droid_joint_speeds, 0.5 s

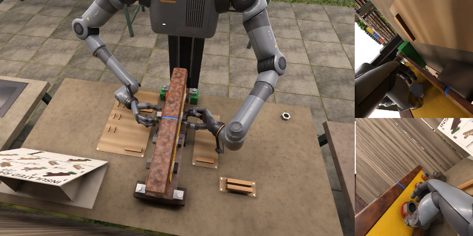R joints 8 59 -64 109 44 34 77, 435 -68 115, 1 100 0, 99 0 12, 46, tips 16 15 124, 26 77 125, 6 78 124, -13 40 67. L joints 25 41 -34 85 128 -97 162, 431 66 113, 0 -100 0, 96 0 27, 46, tips 17 -16 123, 26 -78 125, 6 -78 124, -13 -40 67. Torso joints 696. Base. Camera 840 87 795, -51 -8 -86, -15 99 0

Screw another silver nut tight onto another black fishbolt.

[-0.01, 0.02, 0.02, 0.04, 0.04, -0.07, 0.02, 0.65, 0.000, 0.015, 0.000, -0.001, -0.016, 0.000, 0.000, -0.014, 0.000, 0.000, 0.000, 0.000, -0.02, 0.01, 0.00, 0.05, -0.04, 0.04, -0.05, 0.66, 0.000, -0.013, 0.000, -0.002, 0.017, -0.002, 0.000, 0.017, -0.001, 0.000, 0.000, 0.000, 0.000, 0.000, 0.000, 0.000]
